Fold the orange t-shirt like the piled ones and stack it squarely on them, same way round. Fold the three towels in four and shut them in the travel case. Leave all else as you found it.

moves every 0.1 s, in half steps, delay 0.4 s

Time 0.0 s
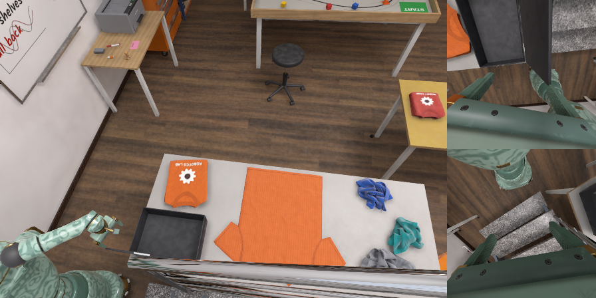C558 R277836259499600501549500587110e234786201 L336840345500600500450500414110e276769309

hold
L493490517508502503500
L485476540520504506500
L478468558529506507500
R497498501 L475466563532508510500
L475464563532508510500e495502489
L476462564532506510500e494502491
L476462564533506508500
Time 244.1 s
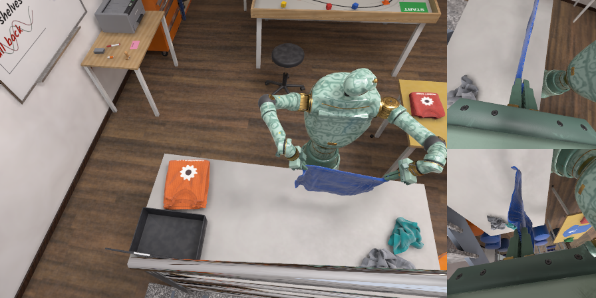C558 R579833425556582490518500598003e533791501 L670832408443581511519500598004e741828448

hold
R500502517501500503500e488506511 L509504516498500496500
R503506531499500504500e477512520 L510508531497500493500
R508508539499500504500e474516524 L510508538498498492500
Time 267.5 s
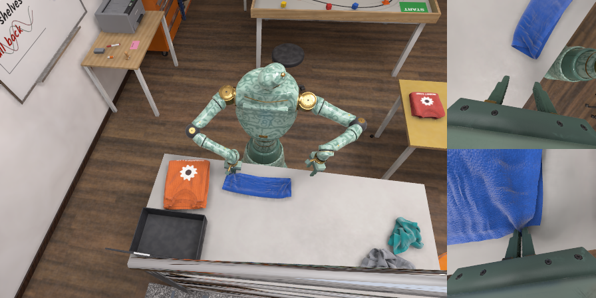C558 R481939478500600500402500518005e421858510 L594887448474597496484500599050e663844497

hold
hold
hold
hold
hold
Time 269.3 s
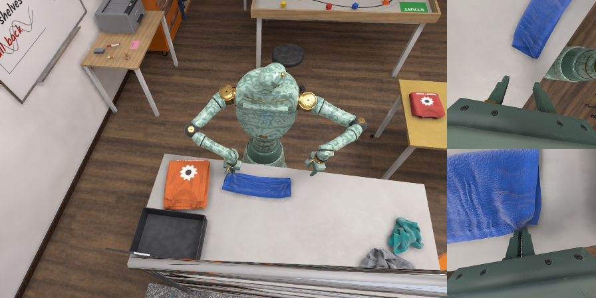C558 R480935476500600500402500518004e420855510 L594887448474597496484500599050e663844497

R500512500
R500504500498500499500
hold
hold
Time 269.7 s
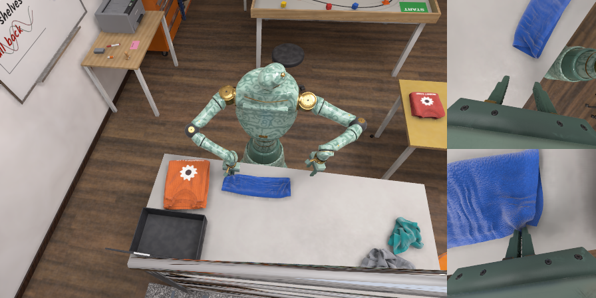C558 R478936473500600501402500518004e421855509 L594887448474597496484500599050e663844497

hold
hold
hold
hold
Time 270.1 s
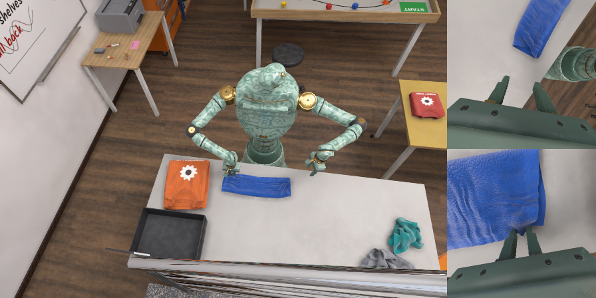C558 R478937473500600500402500518020e421856509 L594887448474597496484500599050e663844497

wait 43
R500498500500500500520
R498492499
R498486499
R497482498
R496480495500500500516
R492470487
R486456478
R482448473
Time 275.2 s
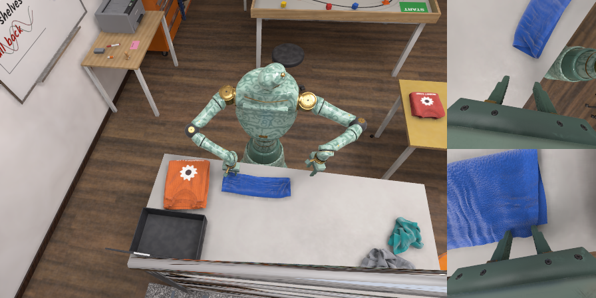C558 R478936473500600500402500518040e421855509 L594887448474597496484500599050e663844497

R483448472
R483448472
R483452474
R490470483
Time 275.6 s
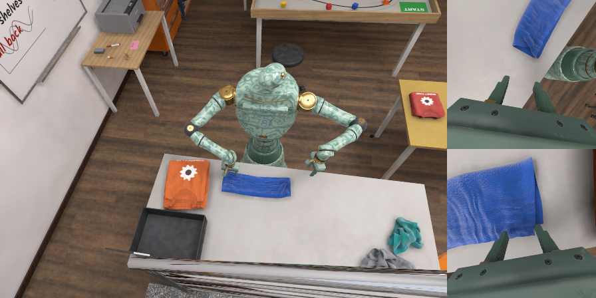C558 R476930470500600500402500518056e420852509 L594887448474597496484500599050e663844497

R496488495
hold
hold
hold
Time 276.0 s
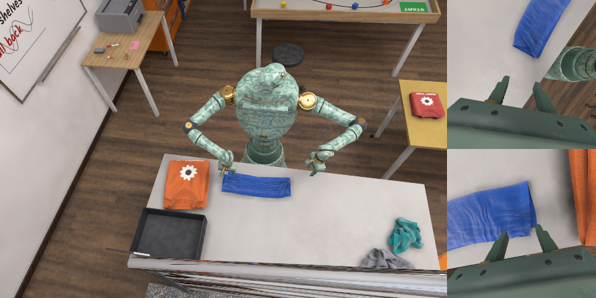C558 R473919464500600500402500518056e418845509 L594887448474597496484500599050e663844497

hold
R502500501
hold
hold
R500500500
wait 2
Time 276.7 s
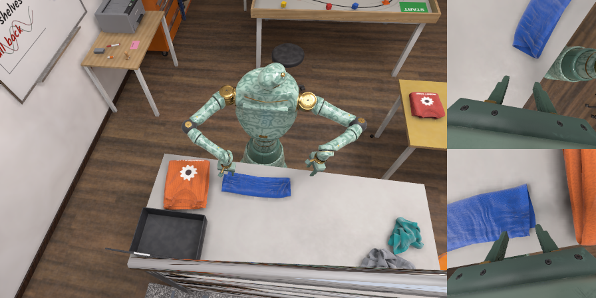C558 R472917463500600500402500518056e418845509 L594887448474597496484500599050e663844497

L500498500
Re499498497 Le499508497
Re496502495 Le501514496
R500496500e493508496 L501498503e501516496
Re492512497 Le502518494
Re492516497 Le500520493
R501498503e492520494 Le499524490
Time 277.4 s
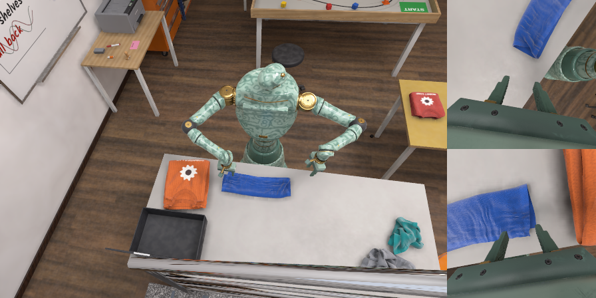C558 R472918463500600500402500518056e418845509 L594887448474597496484500599050e663845497

Re490520493 L500498500e499528487
Re490522493 Le499530487
Re492522494 Le499530487
Re493522493 Le499528487
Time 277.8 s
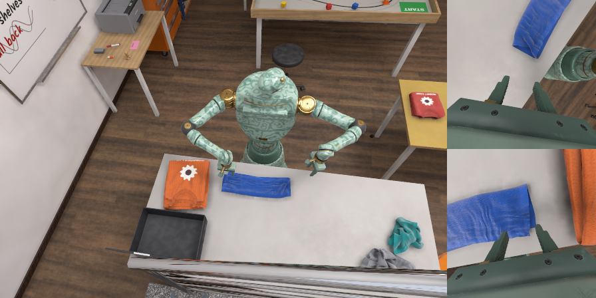C558 R472917463500600500402500518056e417847508 L594887448474597496484500599050e664849496

R501500503e493522493 L499500502e497528486
R500502500e493520493 Le497526486
Re496518492 L498500499e497522486
Re494514494 Le498518489
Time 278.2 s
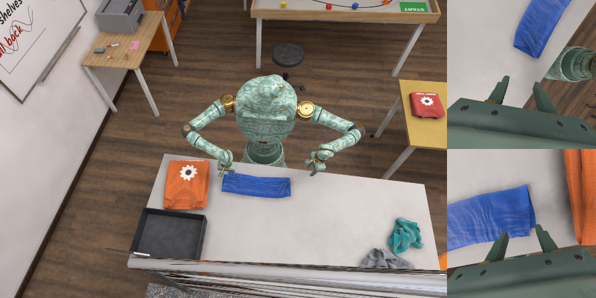C558 R472917463500600500402500518056e415852507 L594887448474597496484500599050e663855493

R501500503
R499502502e499508497 Le499508497
hold
hold
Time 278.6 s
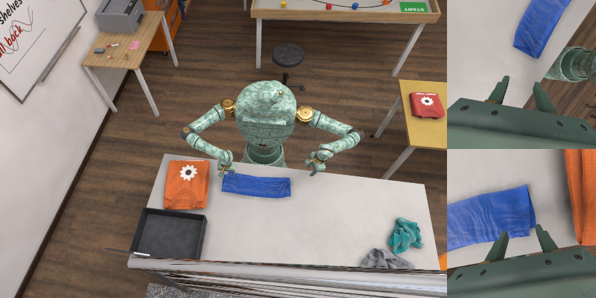C558 R472917463500600500402500518056e413856505 L594887448475597496484500599050e663860491

hold
R502500501
hold
R500500500
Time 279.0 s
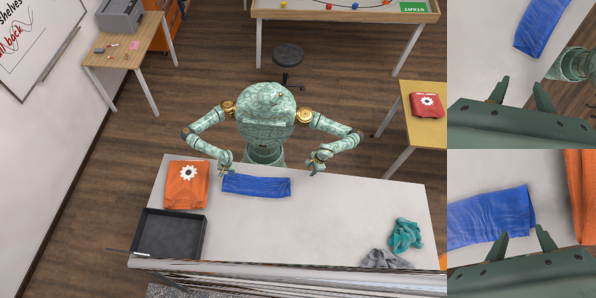C558 R472918463500600500402500518056e413858505 L594887448475597496484500599050e663862490

R497500501 B500501500
R493500503 B500503500
R491500503 B500504500
R489498502 B500506500
R485498504 B500507500
R482500505 B500509500
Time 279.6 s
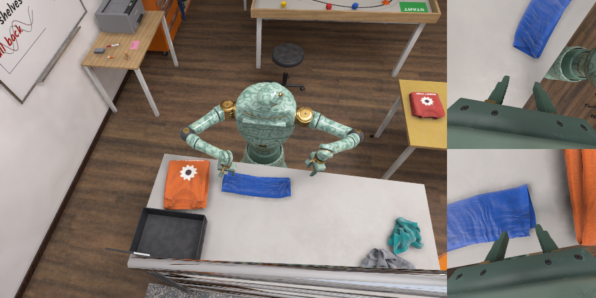C558 R472918463500600500402500518056e413858505 L594887448475597496484500599050e663862489

R479500505 B500510501
R477500506 B500512501
R474498507 B500513501
R473500508 B501514500
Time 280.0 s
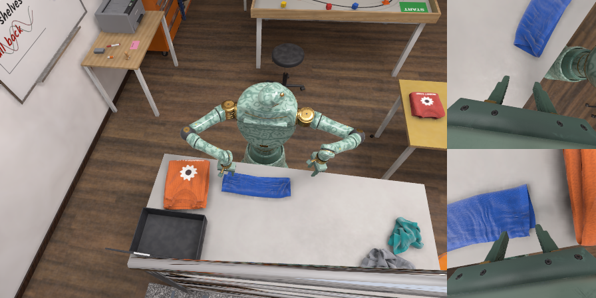C558 R472918463500600500402500518056e414858506 L596887448475597496484500599050e665862489

R470500509 B501514500
R468500508 B500515500
R467498507 B500516501
R467498509 B500517501
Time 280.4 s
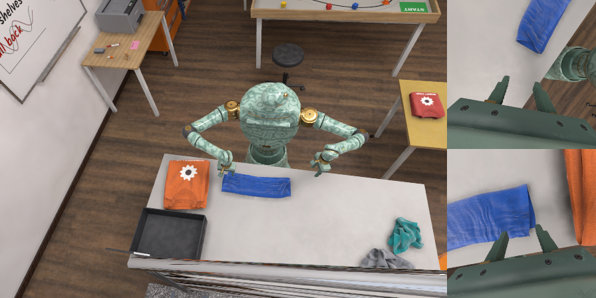C558 R472918463500600500402500518056e416858509 L601887447475597496483500599050e670862488

R467500507 B500517501
R466500508 B500517500
R466498508500502500500 B501517500
R466498508 B501517500
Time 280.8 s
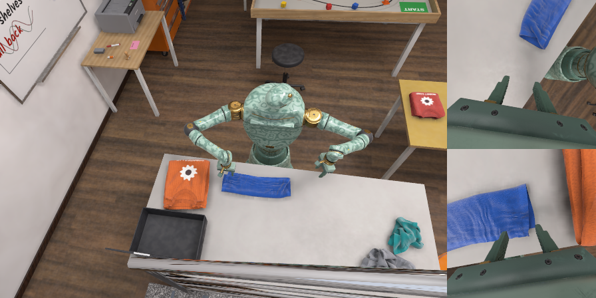C558 R472918463500600500402501517056e419858513 L608887446475597496483500599050e676862487

R467500507 B500517501
R467500509 B500516501
R469500510 L501500503 B500515501
R470500509 B500515500
